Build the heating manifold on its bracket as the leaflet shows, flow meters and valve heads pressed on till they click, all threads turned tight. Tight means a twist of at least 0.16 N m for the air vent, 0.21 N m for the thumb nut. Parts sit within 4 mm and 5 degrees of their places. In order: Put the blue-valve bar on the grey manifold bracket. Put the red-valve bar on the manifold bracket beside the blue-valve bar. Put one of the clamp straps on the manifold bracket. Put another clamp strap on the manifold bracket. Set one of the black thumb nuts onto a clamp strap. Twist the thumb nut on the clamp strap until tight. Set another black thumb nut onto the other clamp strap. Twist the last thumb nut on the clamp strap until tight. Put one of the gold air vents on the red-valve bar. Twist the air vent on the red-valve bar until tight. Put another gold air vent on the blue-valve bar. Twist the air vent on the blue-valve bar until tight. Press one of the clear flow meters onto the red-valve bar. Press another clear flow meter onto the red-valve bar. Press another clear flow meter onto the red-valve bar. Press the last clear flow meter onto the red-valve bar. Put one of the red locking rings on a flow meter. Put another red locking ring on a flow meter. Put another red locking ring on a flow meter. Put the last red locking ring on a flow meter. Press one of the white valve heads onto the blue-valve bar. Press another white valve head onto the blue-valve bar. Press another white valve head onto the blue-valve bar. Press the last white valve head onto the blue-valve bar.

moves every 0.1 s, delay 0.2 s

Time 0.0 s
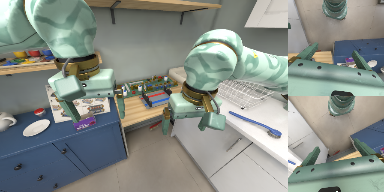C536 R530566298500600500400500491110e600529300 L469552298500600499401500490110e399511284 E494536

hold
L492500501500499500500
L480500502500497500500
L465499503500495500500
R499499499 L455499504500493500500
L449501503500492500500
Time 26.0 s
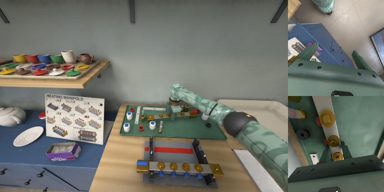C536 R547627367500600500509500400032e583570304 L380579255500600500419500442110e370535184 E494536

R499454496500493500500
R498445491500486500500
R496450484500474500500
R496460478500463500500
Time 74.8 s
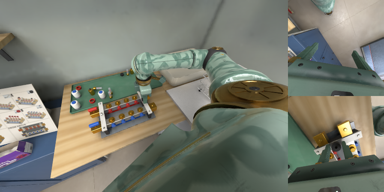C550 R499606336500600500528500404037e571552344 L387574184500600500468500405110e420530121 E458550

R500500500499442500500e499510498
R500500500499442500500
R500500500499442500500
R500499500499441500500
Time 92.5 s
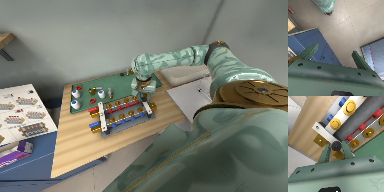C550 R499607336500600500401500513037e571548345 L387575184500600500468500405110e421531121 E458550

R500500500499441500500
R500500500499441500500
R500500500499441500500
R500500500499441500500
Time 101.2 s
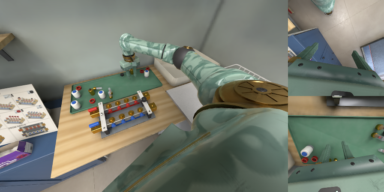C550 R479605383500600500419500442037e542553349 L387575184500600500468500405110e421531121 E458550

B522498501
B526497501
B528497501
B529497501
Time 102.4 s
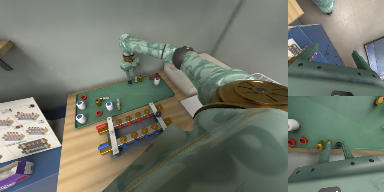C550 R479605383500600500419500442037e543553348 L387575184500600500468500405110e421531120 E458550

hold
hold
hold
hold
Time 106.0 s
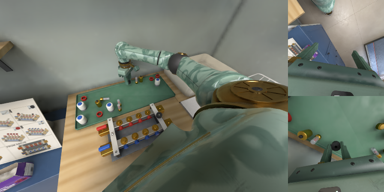C550 R472612376500600500468500405027e539559347 L387575184500600500468500405110e421531121 E458550

R497494469498455500500
R497494469499455500500
R497494469499455500500
R496494470499456500500
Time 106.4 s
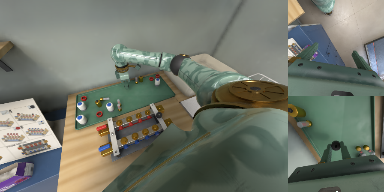C550 R471609363500600500533500405027e541561347 L387575184500600500468500405110e421531121 E458550

R496494470499456500500
R497494469499455499500
R497494469499455499500
R497495469499455500500e493508496
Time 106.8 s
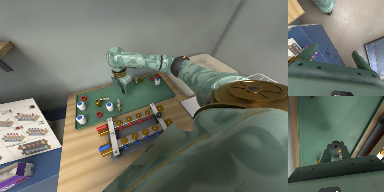C550 R469607351500600501583501444027e541562346 L387575184500600500468500405110e421531121 E458550

R497495470499456500500e492509496
R497494469499455500500e490508496
R496494469499455499500e488507496
R496494469499455499500e487506496
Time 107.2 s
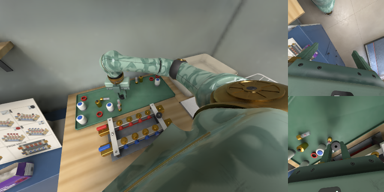C550 R468605338500600501600500506027e539565345 L387575184500600500468500405110e420531121 E458550

R496494469499455500500e487506496
R497494470499456500500e487503497
R497494470499456500500e486499498
R497494470499455499500e484496498
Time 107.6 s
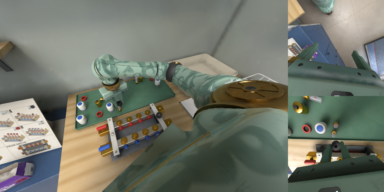C550 R466603325500600501575500566027e533568343 L387575184500600500468500405110e421531121 E458550

R497494470499456499500e483495498
R497494469499456500500e482493498
R497494469499456500500e482494497
R497493470499455500500e480493496
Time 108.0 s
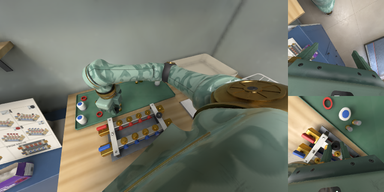C550 R465600312500600501520499598027e527567343 L387575184500600500468500405110e421531121 E458550

R497494469499455499500e479496494
R497494470499455499500e478495494
R497495471499457500500e479495493
R498503478499468500500e486500494
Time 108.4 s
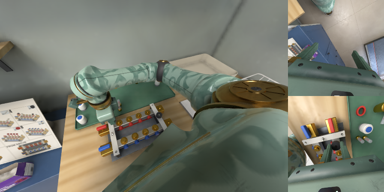C550 R463598299500600500457500590027e518564341 L387575184500600500468500405110e420531121 E458550

R499510486499480500500
R500509494500491500500
hold
hold
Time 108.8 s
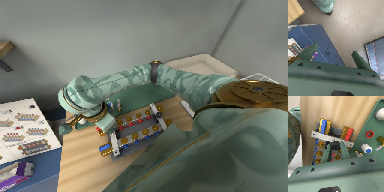C550 R462599290500600500420500561027e512564339 L387575184500600500468500405110e421531121 E458550

R504502498497500500500
R507505497495500501500
R506506498
R502507500
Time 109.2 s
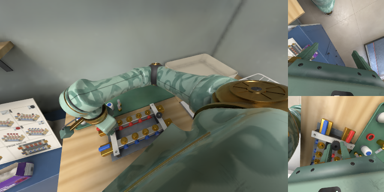C550 R462600289500600499419500558027e513566338 L387575184500600500468500405110e421531121 E458550

R500511500
R500513499
R501509500
hold
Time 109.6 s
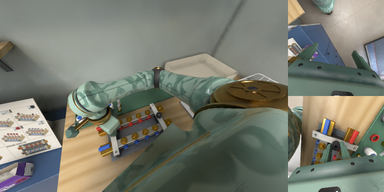C550 R464604289499600496419502558027e516571337 L387575184500600500468500405110e421531121 E458550

hold
hold
R501503500500524500500
R501502500500548500500e500489506
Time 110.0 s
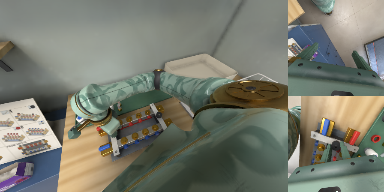C550 R464605289499600496419501558027e517572337 L387575184500600500468500405110e421531121 E458550

R501502500500559500500
R501502500500560500500
R501502500501561500500e497482506
R501502500501561500500
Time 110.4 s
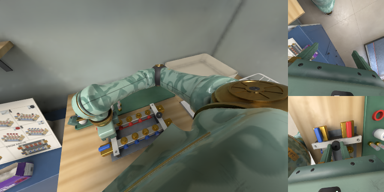C550 R464605289496600497470502595027e517568339 L387574184500600500468500405110e421531121 E458550

R501502500501560500500
R501502500501561500500e493481503
R501502500501562500500
R501502500501562500500
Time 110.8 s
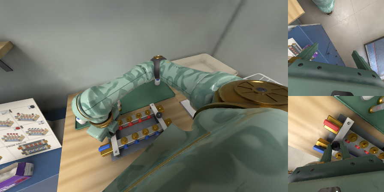C550 R463605289495600500553502585027e515560342 L387575184500600500468500405110e420531121 E458550

R500502500501560500500e491481500
R500502500501560500500
R500502501501561500500
R500502501501561500500e493482499
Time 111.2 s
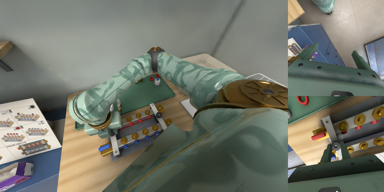C550 R463605289497600503599502514027e512551342 L387575184500600500468500405110e420531121 E458550

R500502501502560500500
R500502501502560500500
R500502502502561500500e495482499
R500502502502561501500
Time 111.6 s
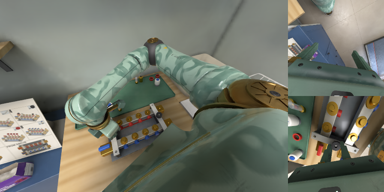C550 R463605289501600504575501434027e509543342 L387575184500600500468500405110e420531121 E458550

R500502502502561501500
R501502502502562501500e499484499
R501502503502561501500
R501502503502561500500
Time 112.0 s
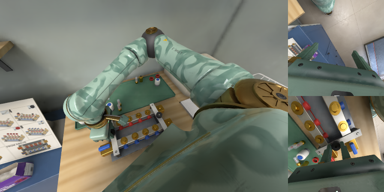C550 R463605289504600501499501400027e507536342 L387574184500600500468500405110e420531121 E458550

R501502503502561500500e500485498
R501502503502557500500
R501502503502537500500
R501502503502515499500
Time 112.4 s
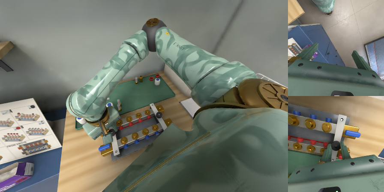C550 R463606289503600497424500436027e508530342 L387575184500600500468500405110e420531122 E458550

R501502503502503499500
hold
R501502503502500499510
R501501503501499499500
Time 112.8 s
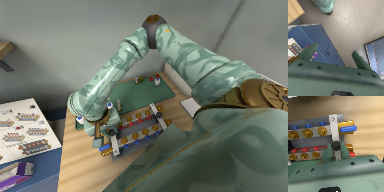C550 R463606289503600496411501454027e508527341 L387575184500600500468500405110e420531122 E458550

R501499501501494500500
R501498500501475502500
R501499499501454503500
R501500499500443502500e503517504
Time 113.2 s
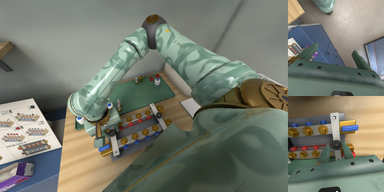C550 R463606289503600498414501448037e508527341 L387575184500600500468500405110e421531121 E458550

R500500499500442501500
R500500499499442500500
R500499500499442500500e503516501
R500500500499441499500
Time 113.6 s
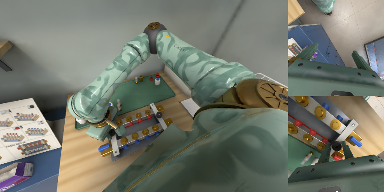C550 R464605289500600500477500403037e509532342 L387574184500600500468500405110e421530121 E458550

R500500500500441500500e503519501
R500500500499442500500
R500500500499441499500
R500500499500441499500
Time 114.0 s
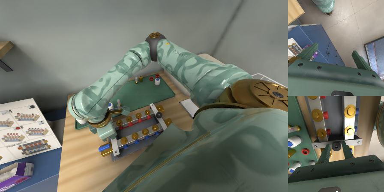C550 R464605289500600500557500418037e511540343 L387575184500600500468500405110e421531121 E458550

R500500499500442500500e502518499
R500500499499442500500
R501500500499442499500
R500500500499441499500e503518498
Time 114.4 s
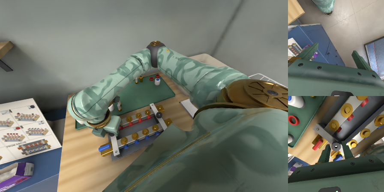C550 R463605289500600500599500488037e512546343 L387575184500600500468500405110e421531121 E458550

R500500500499442500500
R500500500499441500500
R500500500500441500500e502518496
R500500499500442500500
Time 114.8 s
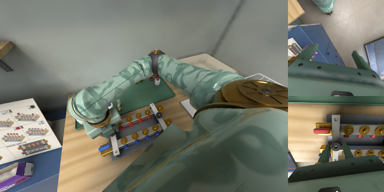C550 R463605289500600500575500567037e513554342 L387575184500600500468500405110e421531121 E458550

R500500499499442499500
R500500499499442499500e502519494
R500499500499442500500
R500499500499442500500
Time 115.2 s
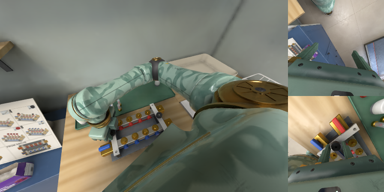C550 R463605289500600500500500600037e514561340 L387575184500600500468500405110e421531121 E458550

R500500499500442500500e501519492
R500500499500441500500
R500500499500445499496
R500500500500466500500
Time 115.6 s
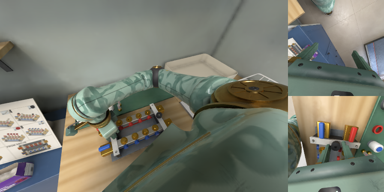C550 R463606289500600500425500566037e514569337 L387575184500600500468500405110e421531121 E458550

R500500500500486500496
R500500500500498500500
R500500500500501500496
hold
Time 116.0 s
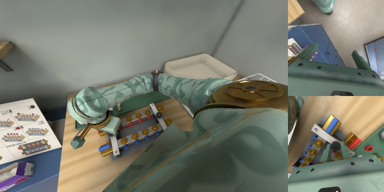C550 R463606289500600500405500530029e515573335 L387575184500600500468500405110e420531121 E458550

R500499501500500500496
hold
R500499500500500500496
hold
hold
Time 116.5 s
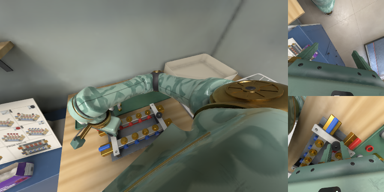C550 R464606289500600500405500530027e515573335 L387575184500600500468500405110e420531121 E458550

R500499501500524500500e500496502
R500500501501548501500
R500500501501558501500
R500500501501559500500e498481509
R501500501501559500500
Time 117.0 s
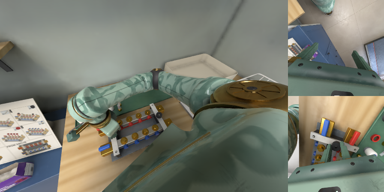C550 R463606289500600500426500567027e514571336 L387575184500600500468500405110e420531121 E458550

R501500501501560501500
R501500501502559500500e498481506
R501500501502559500500
R501500500502559500500
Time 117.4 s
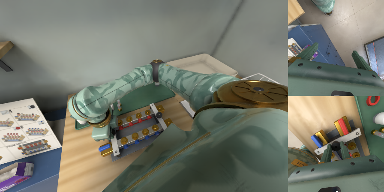C550 R463605289499600499501501600027e514563340 L387575184500600500468500405110e421531121 E458550

R501500500502559500500e496481504
R501500500501559500500
R501500500501559500500
R501500500502558500500
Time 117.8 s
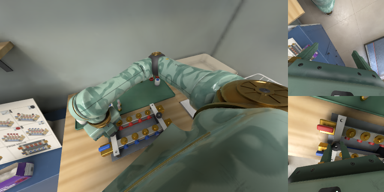C550 R463606289499600499576501565027e513556342 L387575184500600500468500405110e420531121 E458550

R501500500502559500500e496483502
R501500500501559500500
R501500500501559500500
R501500500501559500500
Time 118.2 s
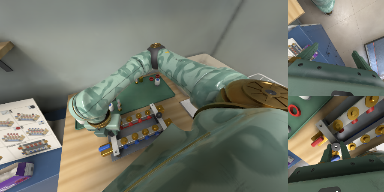C550 R463606289500600500599500487027e512548343 L387575184500600500468500405110e421531121 E458550

R501500501501558500500e497484500
R500500501501559500500
R500500501502559500500
R500500501502559500500e496484498
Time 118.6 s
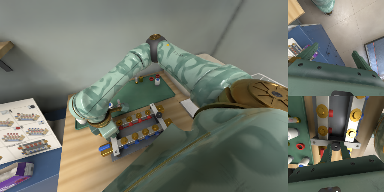C550 R464605289500600499556499417027e511541343 L387575184500600500468500405110e421530121 E458550

R500500502502558500500
R500500502502559501500
R500500502503558500500
R500500503503559500500e496484497
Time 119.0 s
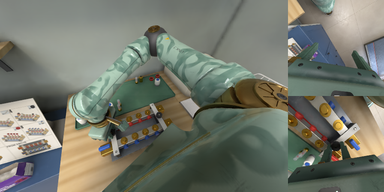C550 R463606289500600499475499403027e510535343 L387575184500600500468500405110e420531121 E458550

R501500503502555500510
R501500503502533500500
R500499501501507500500
R500499500501477500500
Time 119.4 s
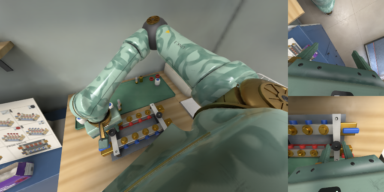C550 R464606289500600499413500450037e509528342 L387575184500600500468500405110e421531121 E458550

R500499499500454500500
R500500499499443499500
R500500500499442499500e503519503
R500500500499442499500
